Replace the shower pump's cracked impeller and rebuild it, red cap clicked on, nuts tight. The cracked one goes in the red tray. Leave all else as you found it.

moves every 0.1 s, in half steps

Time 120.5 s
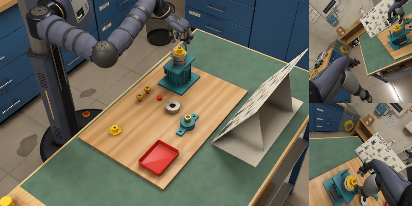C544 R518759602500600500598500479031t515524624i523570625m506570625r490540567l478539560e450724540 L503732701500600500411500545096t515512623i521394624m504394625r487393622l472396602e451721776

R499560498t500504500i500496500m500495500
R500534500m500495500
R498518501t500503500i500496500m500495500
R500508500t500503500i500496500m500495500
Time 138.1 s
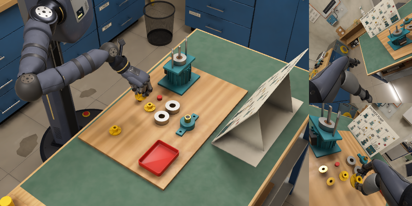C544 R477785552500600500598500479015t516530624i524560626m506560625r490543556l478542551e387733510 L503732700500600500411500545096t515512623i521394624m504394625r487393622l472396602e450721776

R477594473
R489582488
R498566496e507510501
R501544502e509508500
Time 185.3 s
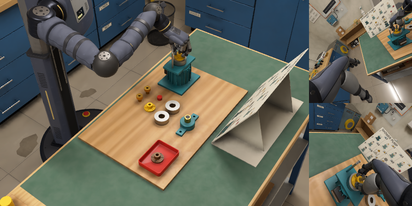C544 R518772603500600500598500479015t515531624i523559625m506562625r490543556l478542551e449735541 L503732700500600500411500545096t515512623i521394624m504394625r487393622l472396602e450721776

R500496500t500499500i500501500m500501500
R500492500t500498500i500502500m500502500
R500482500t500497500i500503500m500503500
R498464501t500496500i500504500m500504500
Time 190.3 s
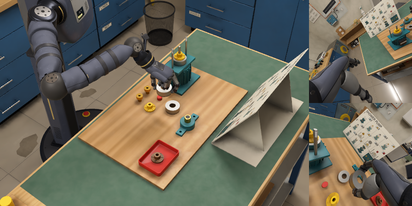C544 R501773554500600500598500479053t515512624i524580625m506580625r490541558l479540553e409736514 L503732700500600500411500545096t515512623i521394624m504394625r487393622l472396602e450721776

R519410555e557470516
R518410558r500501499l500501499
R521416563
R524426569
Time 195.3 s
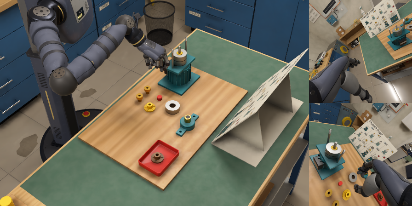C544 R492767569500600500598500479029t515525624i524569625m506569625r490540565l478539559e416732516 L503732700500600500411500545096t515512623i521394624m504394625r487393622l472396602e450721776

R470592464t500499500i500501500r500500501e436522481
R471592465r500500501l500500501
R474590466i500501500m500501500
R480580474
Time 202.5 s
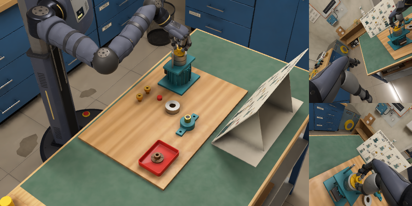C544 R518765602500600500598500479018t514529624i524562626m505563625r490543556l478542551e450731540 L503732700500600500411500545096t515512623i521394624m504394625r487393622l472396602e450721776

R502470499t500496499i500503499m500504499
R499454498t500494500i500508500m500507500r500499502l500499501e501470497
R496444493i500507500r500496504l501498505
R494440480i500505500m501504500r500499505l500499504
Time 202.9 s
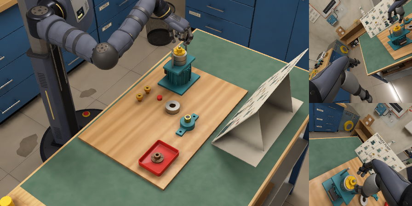C544 R518754601500600500598500479031t514523624i523569626m505569625r490541559l478540554e450726540 L503732700500600500411500545096t515512623i521394624m504394625r487393622l472396602e450721776

R492458457t501491500i500510500m501510500r500499503l501498504
R487480435t501483500i500517500m501518500r499501504l500499504
R483496414t500484500i500516500m500517500l501499504
R479504403i500510500m500510500r500501503
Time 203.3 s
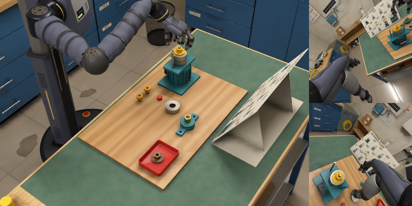C544 R515751586500600500598500479065t515507624i524586626m506587625r490541563l479539558e443725532 L503732700500600500411500545096t515512623i521394624m504394625r487393622l472396602e450721776

R479520403t500496500r500500502e430512442
R480538409l500500501
R485562427r500499501
R489580443r500499501
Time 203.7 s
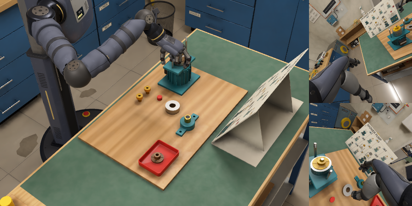C544 R511761568500600500598500479069t515505624i524589626m506589625r490541565l479539560e428729521 L503732700500600500411500545096t515512623i521394624m504394625r487393622l472396602e450721776

R492592459
R493598470
R493600472e468534490
R493598474e475532495
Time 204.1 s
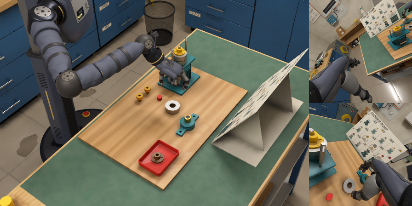C544 R509782560500600500598500479069t515505624i524589626m506589625r490540566l479539560e420738518 L503732700500600500411500545096t515512623i521394624m504394625r487393622l472396602e450721776

R494586480e481530498
R497570490e489524501
R500542496
R500518500
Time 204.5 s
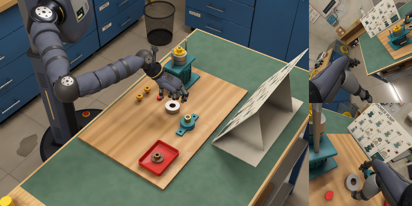C544 R509795558500600500598500479069t515505624i524589626m506589625r490540566l479539560e417743518 L503732700500600500411500545096t515512623i521394624m504394625r487393622l472396602e450721776

R500504500
hold
hold
R500530500
R500558500t500504500i500497500m500496500
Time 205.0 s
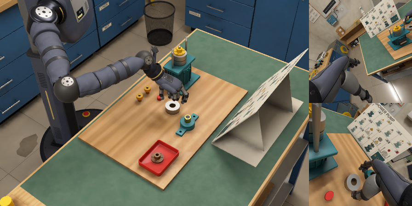C544 R509798558500600500598500479069t515505624i524589626m506589625r490540566l479539560e417744519 L503732700500600500411500545096t515512623i521394624m504394625r487393622l472396602e450721776

R498554501t500505500m500495500
R498534501i500496500m500495500
R500518500t500504500i500496500m500495500
R500508500t500504500i500496500m500495500
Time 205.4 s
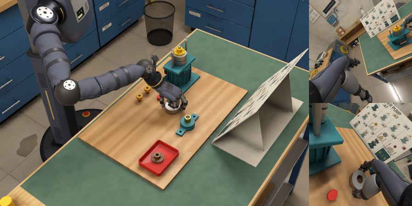C544 R509806558500600500598500479059t515510624i524584626m506583625r490540566l479539560e417748520 L503732700500600500411500545096t515512623i521394624m504394625r487393622l472396602e450721776

R500504500t500504500i500496500m500495500
Rt500499500i500496500m500500499
Ri500496500
Rt500505500i500499500m500497500
R498500501t501513499i500496499m500494499r500500498l500501498
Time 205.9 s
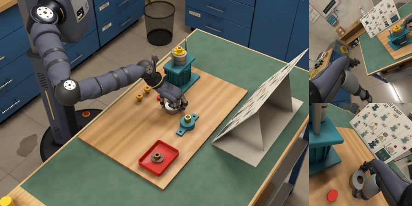C544 R509807558500600500598500479056t515510624i524580626m506581625r490540566l479539560e417748520 L503732700500600500411500545096t515512623i521394624m504394625r487393622l472396602e450721776

Rt501519498i499493499m500491499r500500497l501500497
R500498500t501518498i499492499r500500497l501501497
R500496500t501519498i499491499m500490498r500500497l501501497
R500482500r500500497
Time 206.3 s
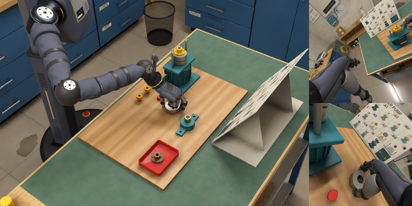C544 R509807558500600500598500479054t515512624i524580625m506581625r490540562l479540556e417748520 L503732700500600500411500545096t515512623i521394624m504394625r487393622l472396602e450721776

R500458500l500500498
R501432502r500501497l500500498
R502408504e507460492
R502394513r500501497l500501498e512454494
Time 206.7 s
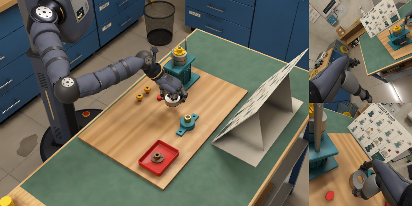C544 R509793559500600500598500479053t515512625i524580625m506581625r490541559l479540554e418743518 L503732700500600500411500545096t515512623i521394624m504394625r487393622l472396602e450721776

R503390519e520456499
R504392525
R505394527r500501499l500501499
R507394530
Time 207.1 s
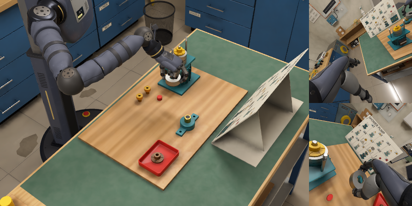C544 R510770564500600500598500479053t515512625i524580625m506581625r490542557l478541552e423734519 L503732700500600500411500545096t515512623i521394624m504394625r487393622l472396602e450721776

R509396536
R510410551e549452525
R514428571
R519450589
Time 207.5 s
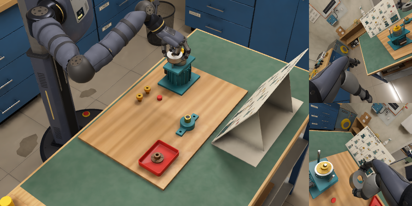C544 R512750575500600500598500479053t515512625i524580625m506581625r490542556l478542551e433725524 L503732700500600500411500545096t515512623i521394624m504394625r487393622l472396602e451721776

R522474604
R520492600
R518498587
R514510567
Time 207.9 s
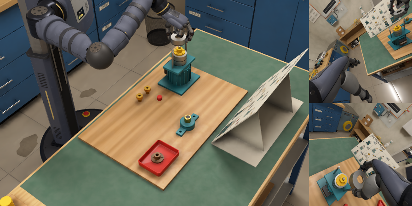C544 R517747596500600500598500479053t515512625i524580625m506581625r490542556l478542551e448722537 L503732701500600500411500545096t515512623i521394624m504394625r487393622l472396602e451721776

R507528544
R504534521
R501522506
R500508500
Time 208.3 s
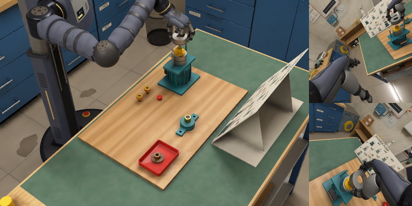C544 R518752602500600500598500479053t515512625i524580625m506581625r490542556l478542551e451725541 L503732700500600500411500545096t515512623i521394624m504394625r487393622l472396602e451721776

hold
hold
R500518500e498502496
R500538500 Le496498502
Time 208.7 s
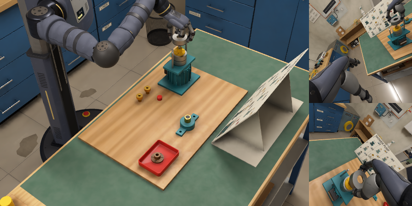C544 R518754602500600500598500479053t515512625i524580625m506581625r490542556l478542551e451725541 L503732701500600500411500545096t515512623i521394624m504394625r487393622l472396602e451722776

R500548500
R500550500
R497540499
R500524500
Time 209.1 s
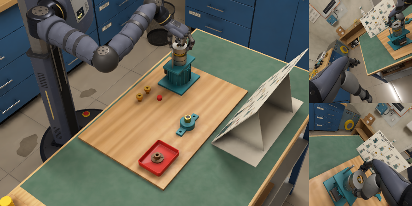C544 R518764602500600500598500479053t515512625i524580625m506581625r490542556l478542551e450730540 L503732700500600500411500545096t515512623i521394624m504394625r487393622l472396602e450721776

R500518500
R498516501
hold
R500502500
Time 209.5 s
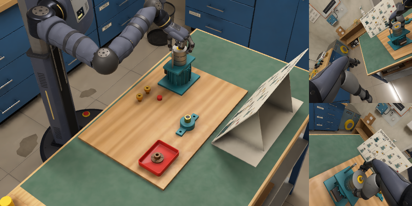C544 R518767602500600500598500479053t515512625i524580625m506580625r490542556l478542551e449731540 L503732700500600500411500545096t515512623i521394624m504394625r487393622l472396602e450721776

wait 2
R500500500t500509499i500496500m500495499
R500498500t500499500i500500501m500499500
R500492500t500499500i500502500m500501500
R500484500t500498500i500503500m500503500
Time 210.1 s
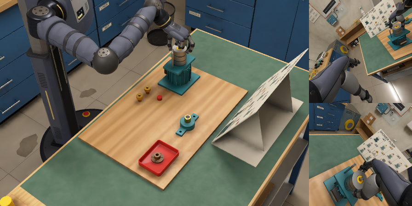C544 R518766602500600500598500479057t515510625i524582626m506582625r490542556l478542551e450731540 L503732700500600500411500545096t515512623i521394624m504394625r487393622l472396602e450721776

R500468500t500497500i500504499m500504500
R499454498t500494500i500506500m500507500r500499502l500499501
R495442496t500495500i500505500m500505500r500499504l501497503
R490436489t500505500i500495500m500495500r500498509l501497508
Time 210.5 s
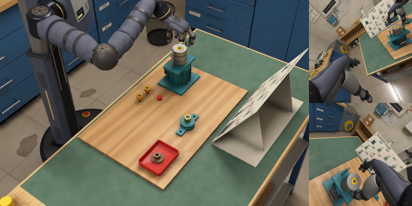C544 R517756602500600500598500479068t515505625i524588626m506588625r490541559l478540554e450727540 L503732700500600500411500545096t515512623i521394624m504394625r487393622l472396602e450721776

R478450471t500512500i500488500m500488500
R464470451t500512500i500488500m500488500
R450490433t500511500i500488500m500488500
R440502423t500510500i500495500m500495500e431504436
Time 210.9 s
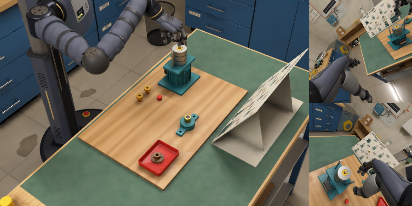C544 R509750590501600500598499479038t515519625i524572626m506572625r490540566l479539560e443724532 L503732700500600500411500545096t515512623i521394624m504394625r487393622l472396602e450721776

R439518421t500503500i500495500m500495500e420506435
R443534428t500504500
R457562446t500502499i500497499
R473586464t501509498i499495499m500495499r500501498l500501498
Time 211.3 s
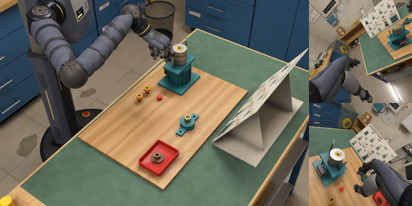C544 R498761576501600500598499479029t515525624i524568625m506569625r490540566l479539559e426729520 L503732700500600500411500545096t515512623i521394624m504394625r487393622l472396602e450720776

R488598481t500501500i499500500m500499500r500500501l500501500
R496604493i500501500r500500501l500500501
R498604496
R496602497m500501500e485538501
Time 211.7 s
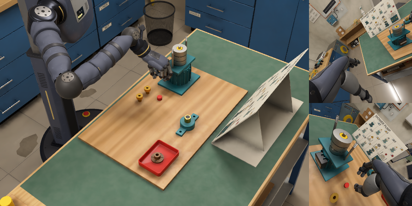C544 R497783574500600500598500479028t515525624i524568625m506568625r490540566l479539560e419739518 L503732700500600500411500545096t515512623i521394624m504394625r487393622l472396602e450720776

R496590497
R497572499
R500544500
R500518500
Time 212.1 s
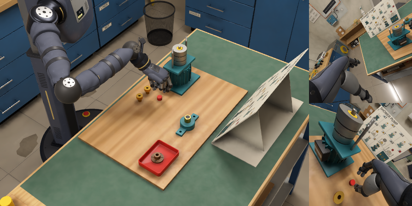C544 R496796574500600500598500479029t515525624i524568625m506569625r490540566l479539560e417745519 L503732700500600500411500545096t515512623i521394624m504394625r487393622l472396602e450720776

hold
hold
hold
R500530500
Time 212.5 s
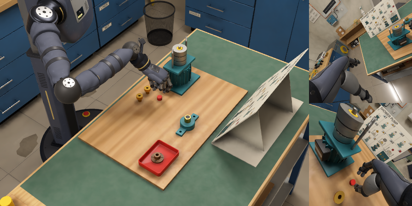C544 R496797574500600500598499479029t515525624i524568625m506569625r490540566l479539560e417745519 L503732700500600500411500545096t515512623i521394624m504394625r487393622l472396602e450720776

R498558501t500505500i500498501m500496500
R498554501i500497501m500495500
R500532500t500505500i500496500m500495500
R500518500t500505500i500494500m500495500
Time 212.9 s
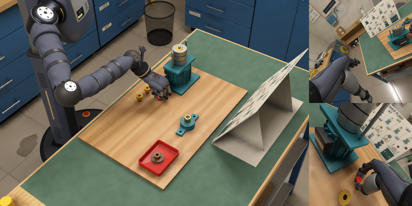C544 R496807574500600500598500479019t515530625i524565625m506564625r490540566l479539560e417750520 L503732700500600500411500545096t515512623i521394624m504394625r487393622l472396602e450720776

R498510501t500504500i500494500m500495500
Rt500499500i500495500m500499500
Rt500505498i500497499m500498499l500500499
R499502498t501516495i499494497m500494497r500500497l500500498
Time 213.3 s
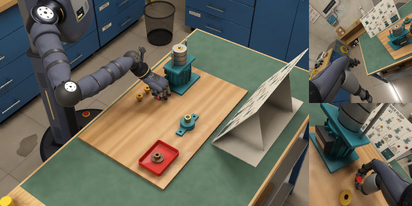C544 R496808575500600500598500479015t515531624i524561626m506561625r490540566l478539559e416751520 L503732700500600500411500545096t515512623i521394624m504394625r487393622l472396602e450720776

Rt502520493i498493497m499492496l501500497
Rt502518494r500500497l501501497
Ri498492498r500500497
R500498500i499491497r500500497l501501498
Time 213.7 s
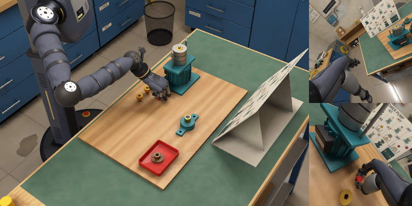C544 R496808574500600500598500479013t515534624i523561625m505561625r490540562l479540556e416751520 L503732700500600500411500545096t515512623i521394624m504394625r487393622l472396602e450720776

R500496500t501516495r500500497l500500498
R500482500
R500462500r500500497l500500498e503478492
R500438500e507466492
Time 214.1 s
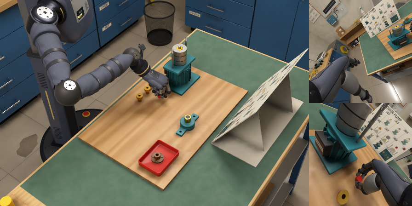C544 R496802574500600500598500479012t515534624i524561625m505561625r491540559l479540554e417749520 L503732700500600500411500545096t515512623i521394624m504394625r487393622l472396602e450721776

R501414502r500501498l500501498
R501398502
R501392502t501517494m501492497r499501499l500501498
R502392504t501520493i498490497m500491497r499501499
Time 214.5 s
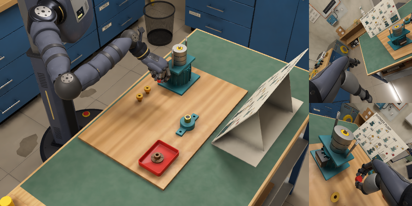C544 R496780575501600500598499479012t515534624i524561625m506561625r490541557l478541551e419740518 L503732700500600500411500545096t515512623i521394624m504394625r487393622l472396602e450720776

R505394504t502522491i498489496m500489495l500501499e520450499
R506394508t502523491i497488496r500501499e523446502
R508394512r500502499
R521406528m500488495
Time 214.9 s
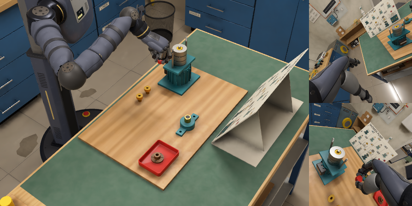C544 R498757577501600500598499479012t515534624i524561625m506561625r490543556l478542551e424729519 L503732700500600500411500545096t515512623i521394624m504394625r487393622l472396602e450721776

R539426550
R554452567
R562476578
R562492578
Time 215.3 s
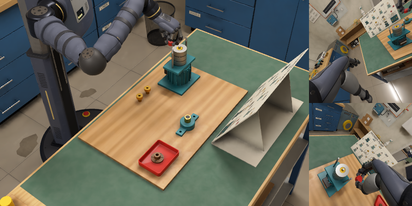C544 R510748592500600500598500479012t515534624i524561625m506561625r490543556l478542551e440723530 L503732700500600500411500545096t515512623i521394624m504394625r487393622l472396602e450721776

R553500569e561490563
R540510551e542496546
R524528533e523508527
R513534516
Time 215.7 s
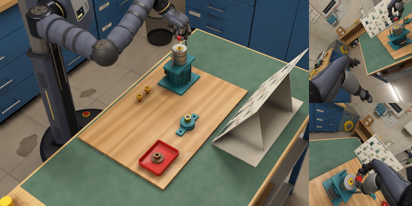C544 R517752602500600500598500479012t515534624i524561625m506561625r490543556l478542551e450723541 L503732701500600500411500545096t515512623i521394624m504394625r487393622l472396602e450720776

R505522504
R502508499
hold
hold
